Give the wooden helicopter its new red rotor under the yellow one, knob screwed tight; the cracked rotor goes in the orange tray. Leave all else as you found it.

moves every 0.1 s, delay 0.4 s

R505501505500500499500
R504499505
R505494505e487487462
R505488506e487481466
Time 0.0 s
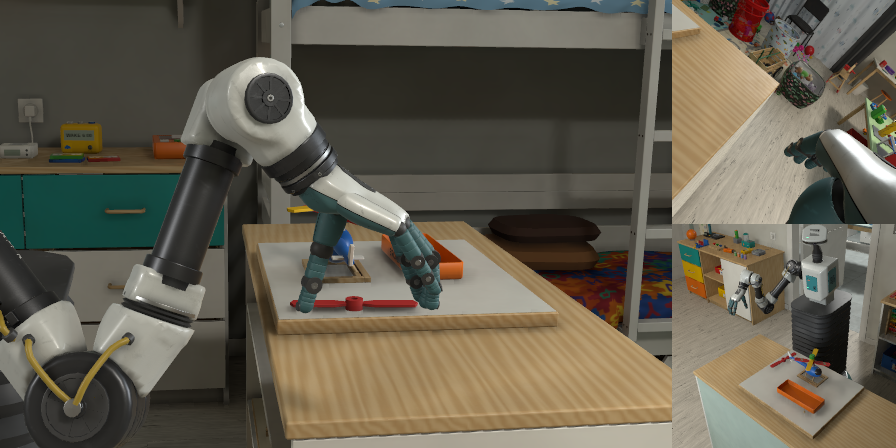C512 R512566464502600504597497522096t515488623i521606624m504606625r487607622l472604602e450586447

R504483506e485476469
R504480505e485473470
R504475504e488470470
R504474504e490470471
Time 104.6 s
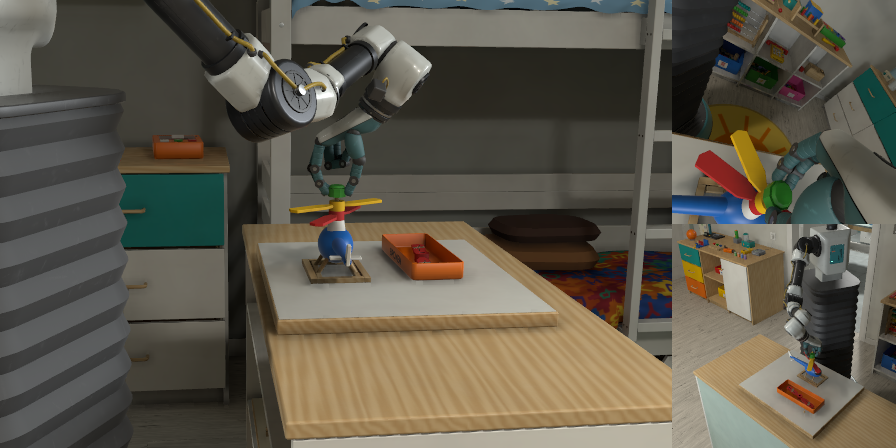C512 R504565625500600500404500529023t515528624i524566625m506566625r490540564l479539558e481526563

R499503503500552500500t502516495i498490497m500492497l500500498
R499503504500553499500t502514496i498491497m500493497r500501498l500501498
R499502503500552499500t502513497i499492498m500494498r500501498l500501498
R499502503500551499500t502513497
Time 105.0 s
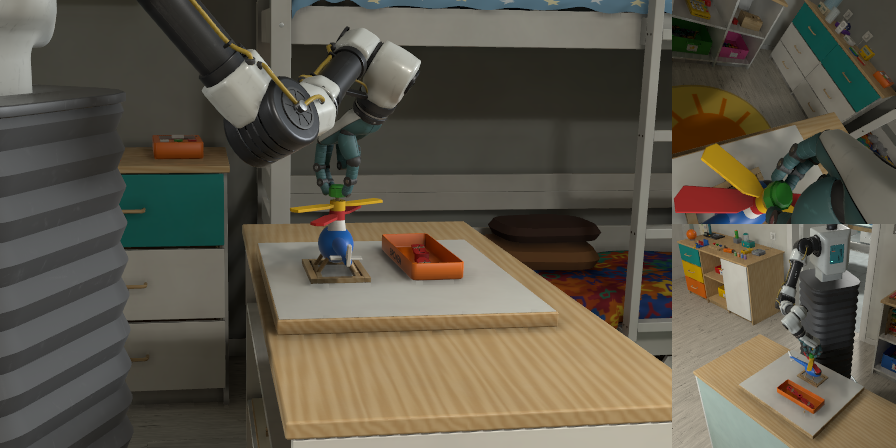C512 R505565625500600499438500578022t514529624i524565625m506566625r490540561l479540555e482532546

R500502503500551499500t502513497i499493498m500495498r499501499l500501499
R500502502500552499500t502512497l500501499
R500502502499553499500t502510497i498494498m500496498r500501499
R500502502499553499500t502510498i499495499m500496499r500502499
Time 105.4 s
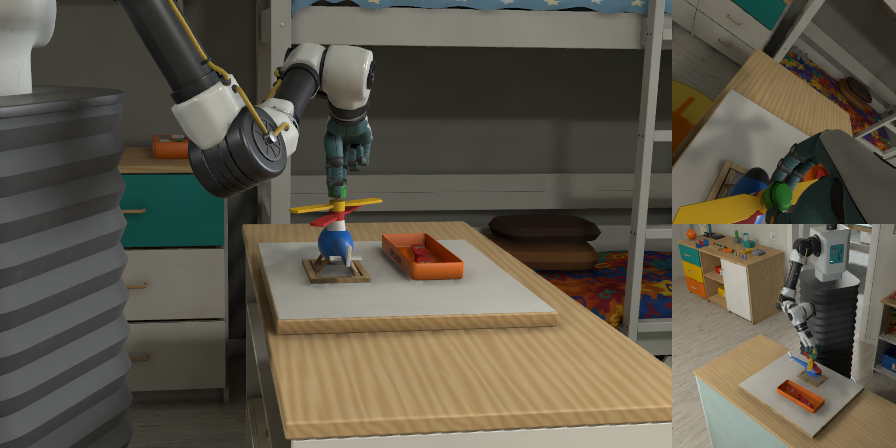C512 R504565625499600499509501600022t514528624i524565625m506565625r490540558l479540552e470541537

R500502503499553499500
R500502503498553500500t502512497i499493498m500495498
R500502503498554500500t502511497m500495498
R500502503499553500500t502510497i499494498
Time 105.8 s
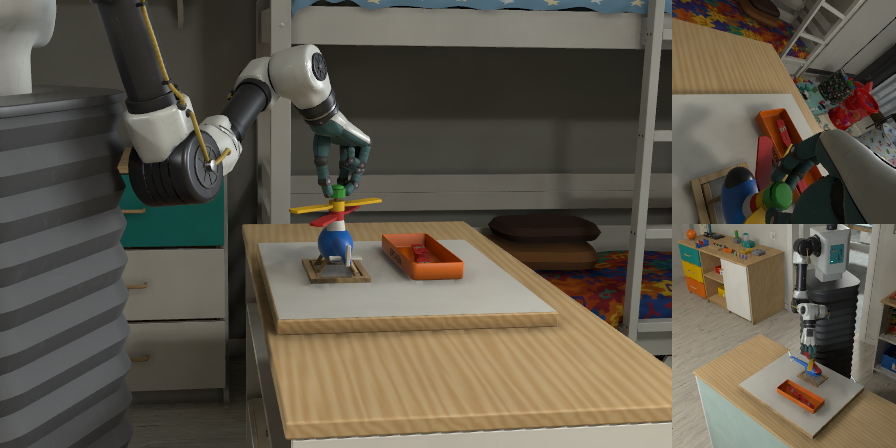C512 R504565625499600501575500566023t514528624i524565625m506566625r490541557l478542551e449547548

R500502503499550500500t502509498m500496499
R500502502499541500500t502511498
R499501502499530500500t503513496i499493498m500495498
R499501502499516500500
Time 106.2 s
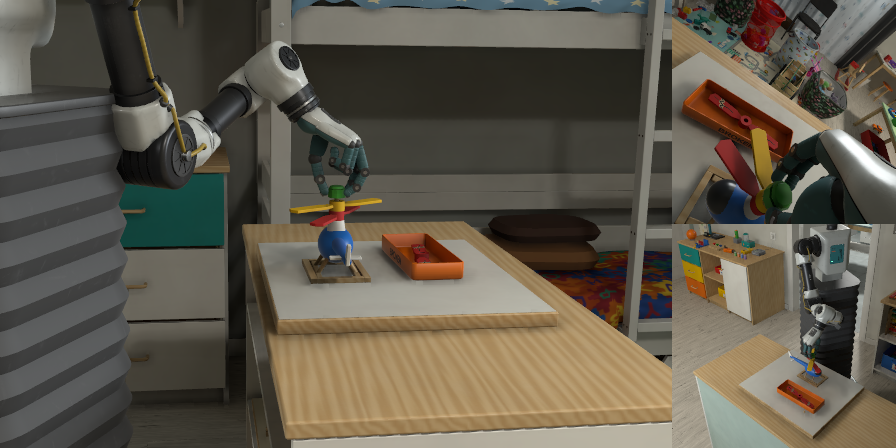C512 R504566626499600501600501495023t514528624i524565625m506566625r490543556l478542551e440543564

Rt503512497
Rt502513497i498493498m500494498
Rt502515496i498491498m500493498
Rt501509498i499495499m500496499
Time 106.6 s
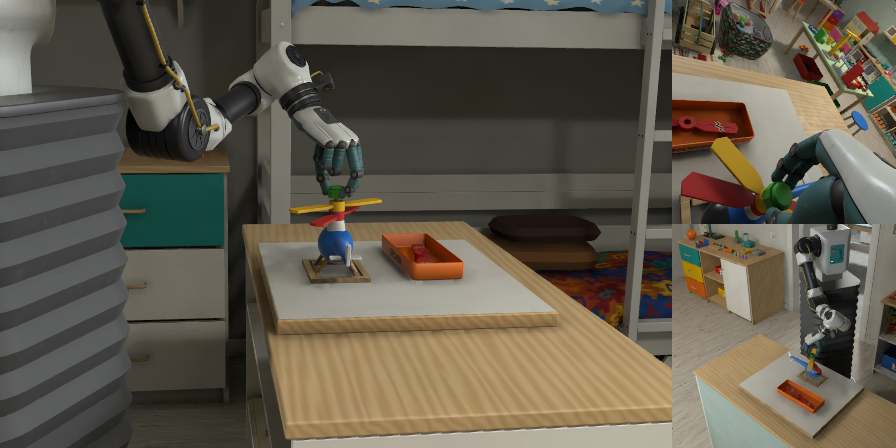C512 R504566626500600501579500439023t514528624i524565625m506566625r490543556l478542551e444536577

R500501503500499500500t500502500i500499500m500499500
R500501503500494500500t500498500i500502500m500502500
R500501503499483501500t500496500i500504500m500504500
R499502502499471501500t500495500i500506500m500506500r500499501l500499501
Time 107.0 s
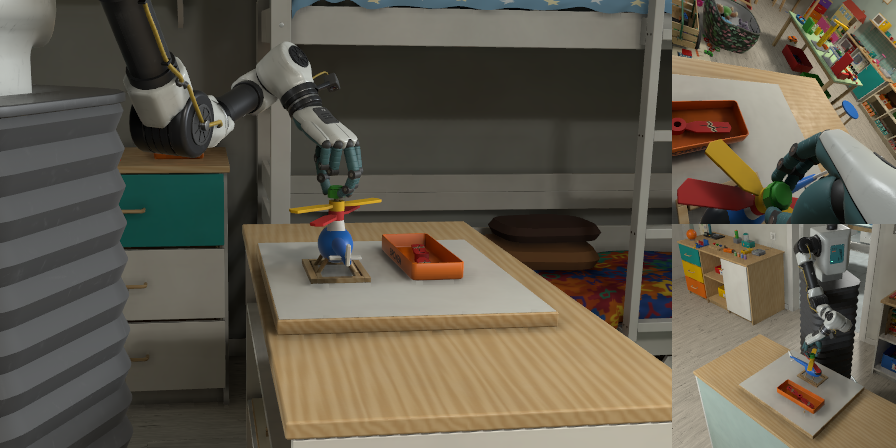C512 R504566626500600500576500435023t515528624i524565625m506566625r490543556l478542551e444535578

R499503501500460500500i500505500m500505500r500497503l500500503
R499502501500452500500t500497500r500498506l500499503
R500501501500450500500r500499504l501498506
R500502501500449500500r500500503
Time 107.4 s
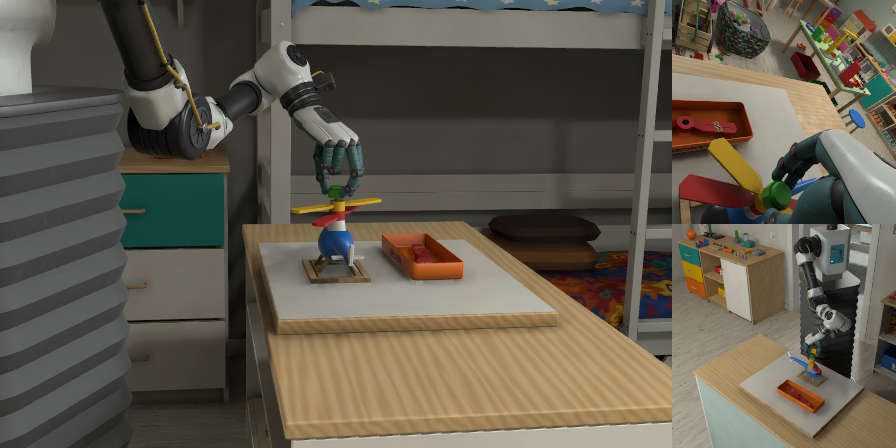C512 R504565626500600500583500445027t515526624i524568626m506568625r490543556l478542551e444536576

R500502501500449500500i499500500r500500502l500500503
R500502501500449500500r500500502l500500502
R500502502501449500500r500500502
R499502502501449500500r500500502
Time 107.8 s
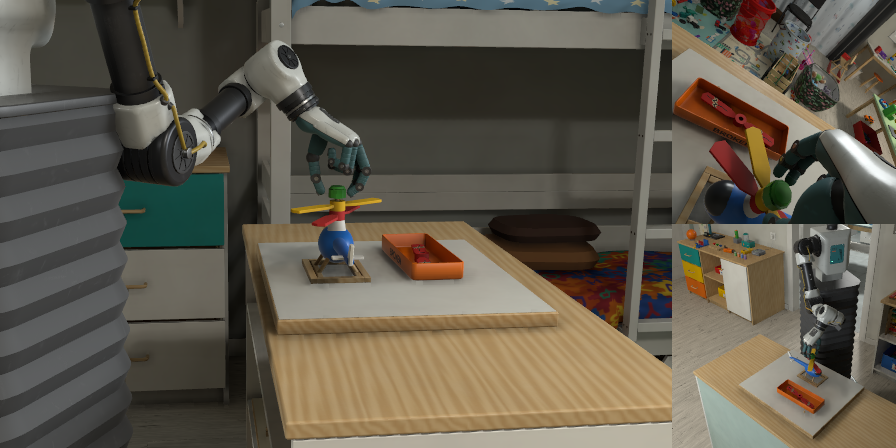C512 R504565626499600500600501507036t515521624i524573626m506573625r490540561l478540555e441544562

R499502502500449500500r500500502
R500502502499449501500r500500502
R501502502499450501500
R502502502500450501500
